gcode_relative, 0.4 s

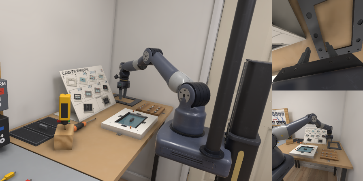R 600 -375 51, -2 0 -100, -2 -100 0, 54. Base. Camera -28 899 481, 37 -90 -25, -91 -40 11

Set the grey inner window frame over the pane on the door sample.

G91 G1 X2.3 Y-2.6 Z-8.2
